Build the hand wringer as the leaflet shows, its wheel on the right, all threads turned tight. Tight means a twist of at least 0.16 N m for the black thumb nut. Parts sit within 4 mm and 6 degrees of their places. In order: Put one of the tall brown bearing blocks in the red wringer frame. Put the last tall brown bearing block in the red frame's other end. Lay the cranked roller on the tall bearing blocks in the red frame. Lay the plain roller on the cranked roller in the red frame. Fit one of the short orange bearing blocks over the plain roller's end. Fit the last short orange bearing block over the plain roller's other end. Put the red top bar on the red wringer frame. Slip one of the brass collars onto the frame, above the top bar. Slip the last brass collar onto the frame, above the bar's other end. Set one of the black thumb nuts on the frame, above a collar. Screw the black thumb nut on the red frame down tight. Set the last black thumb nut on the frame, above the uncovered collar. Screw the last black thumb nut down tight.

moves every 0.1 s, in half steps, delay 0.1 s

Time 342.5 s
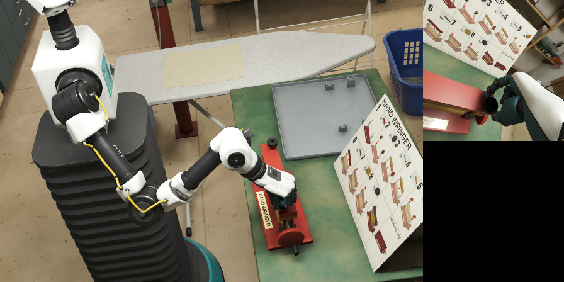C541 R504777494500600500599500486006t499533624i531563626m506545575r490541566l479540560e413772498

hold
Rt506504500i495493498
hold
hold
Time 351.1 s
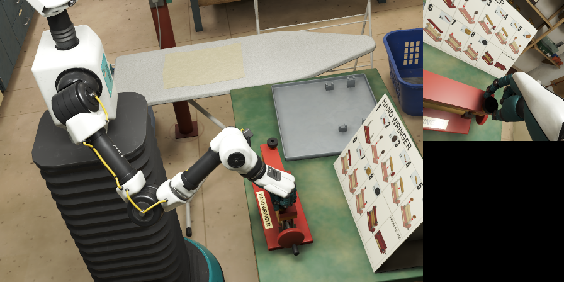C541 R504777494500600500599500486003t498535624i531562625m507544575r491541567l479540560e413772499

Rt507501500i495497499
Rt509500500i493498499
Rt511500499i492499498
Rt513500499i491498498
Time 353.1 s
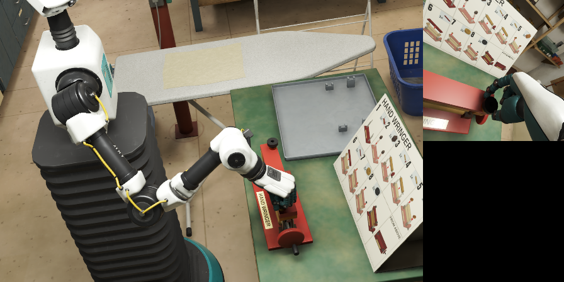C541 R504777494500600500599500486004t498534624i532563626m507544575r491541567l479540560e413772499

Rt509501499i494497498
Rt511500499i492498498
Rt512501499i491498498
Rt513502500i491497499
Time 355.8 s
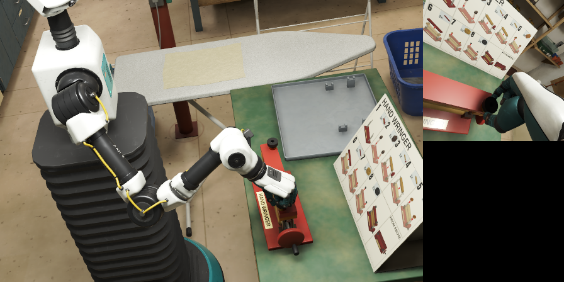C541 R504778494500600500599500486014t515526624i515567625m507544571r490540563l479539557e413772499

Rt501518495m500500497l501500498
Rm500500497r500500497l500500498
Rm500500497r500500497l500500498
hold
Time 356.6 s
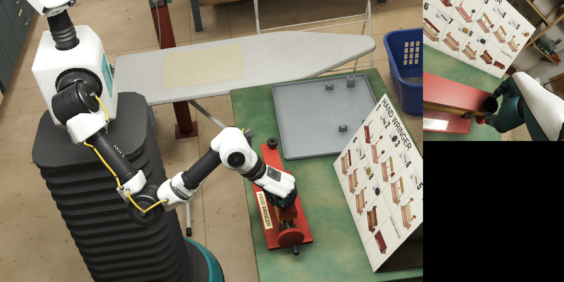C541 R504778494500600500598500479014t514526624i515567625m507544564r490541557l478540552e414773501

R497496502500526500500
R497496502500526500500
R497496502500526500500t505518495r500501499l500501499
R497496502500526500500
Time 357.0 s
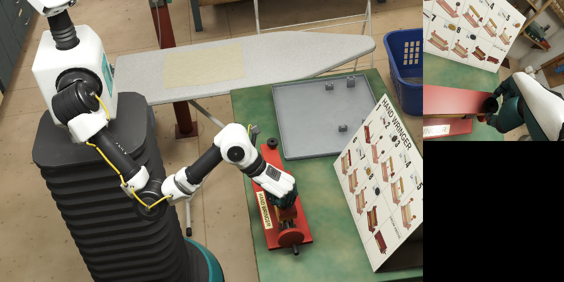C541 R504778494500600500594500465014t511526623i515567625m507545563r490541557l478541551e415774505

R496496501498524501500t508518495r499501499
R496496501498518501500
R496496501497514499500
R496496501499510498500t511518495i502480494r500501500
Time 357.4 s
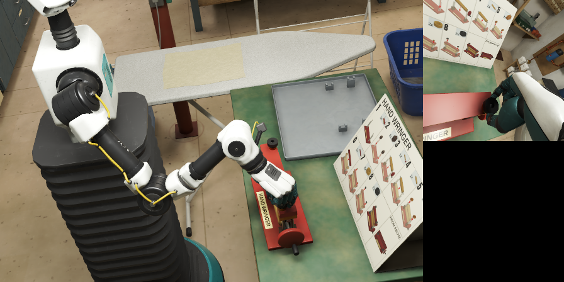C541 R504778494500600500587500451014t510527623i516567625m507545563r489542556l478542551e417775511

R496496501500510500500
R496496501500510500500
R497496502500498500500t512519495
hold
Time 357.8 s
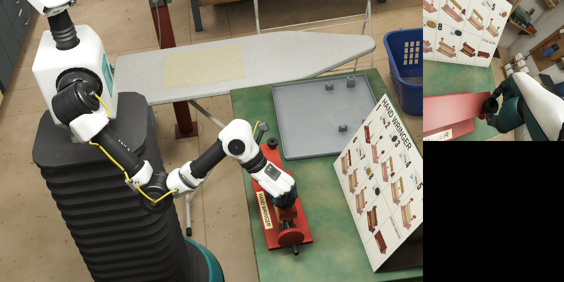C541 R504778494500600500586500448014t510526623i516566625m507545563r490543556l478542551e418775512

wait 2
Rt512519495i502481494
Rt509515497i501485496
Rt503505499i500495499
Rt500499500i500501500
Rt500497500i500503500
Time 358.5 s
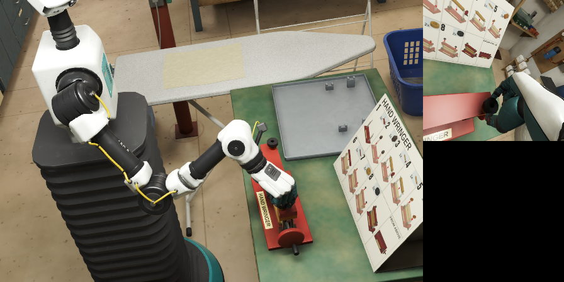C541 R504778494500600500587500450016t511525624i515568626m507545563r490543556l478542551e417775511

Rt500495500i500505500
Rt502488500i500512499m500499505r500498503l501498503
Rt503491501m500498507r500497504l500499503
Ri500506500m499499509r500499505l501498506
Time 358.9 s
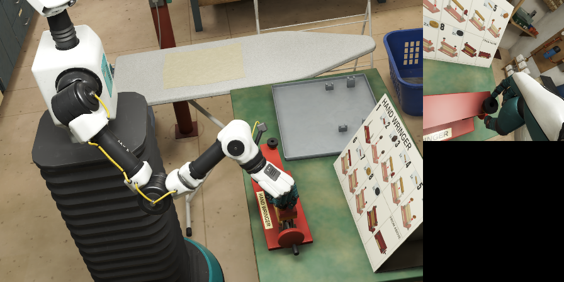C541 R504778494500600500586500450030t512516624i515578625m507543567r490541558l478541553e417775511

Rt503498500m499500506r500499503l500499503
Rm499501504l501498503
R498494501t501500500r500500502l501499503
R495476503499500498500r500500502
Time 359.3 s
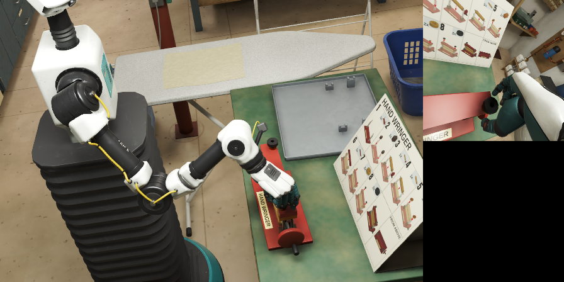C541 R504778494500600500586500450032t515514624i515580625m506544573r490540562l478539556e417775512

R489456505498500497500m500500501r500500502
R475432512496500493500r500500502l500500501
R456422517493500490500r500500502l500500501
R431422527490500485500r500500502
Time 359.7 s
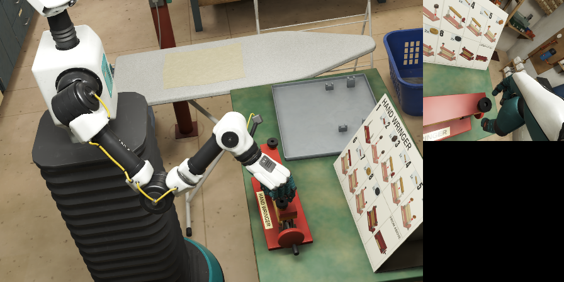C541 R500767496505600498586495450032t515514625i515579626m506544574r490540565l479539559e419775512

R415430531488500482500
R416442532488500482500
R427454527489500483500
R445468522492500488500
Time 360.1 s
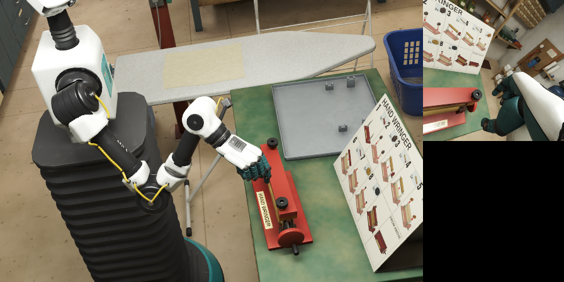C541 R485755501517598490585480451032t515514625i515579626m506544574r490540566l479539559e414779517

R462478516494500492500
R481488508
R493494504
hold
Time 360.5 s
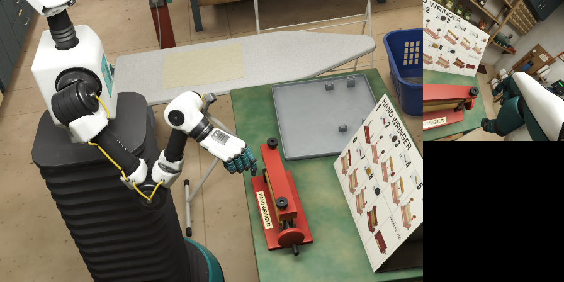C541 R480753502521597487584475451032t515514625i515579626m506544574r490540566l479539559e412781521

hold
hold
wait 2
R499498506
hold
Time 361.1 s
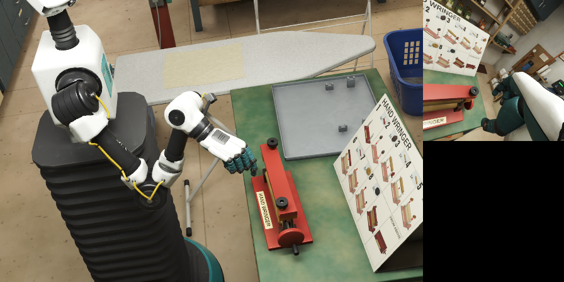C541 R480753502521597487584476451032t515514625i515579626m506544574r490540566l479539559e412781521

hold
R501496504
hold
hold
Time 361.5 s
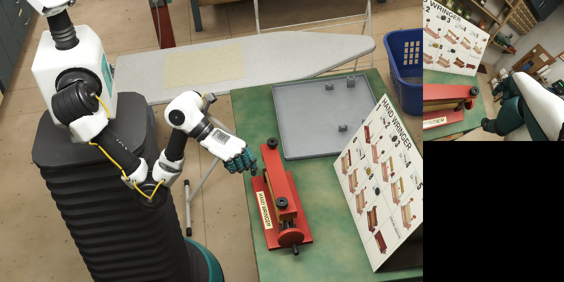C541 R480753503521597487584476451032t515514625i515579626m506544574r490540566l479539559e412781522

hold
hold
hold
hold
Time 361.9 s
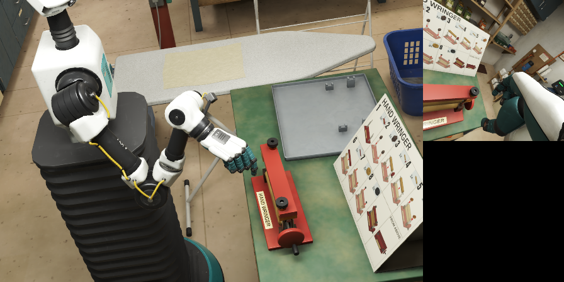C541 R480753503521597487584476451032t515514625i515579626m506544574r490540566l479539559e413781522

hold
hold
hold
hold
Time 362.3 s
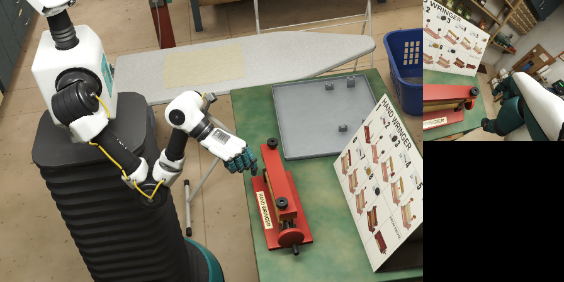C541 R480753503521597487584476451032t515514625i515579626m506544574r490540566l479539559e413781522

done
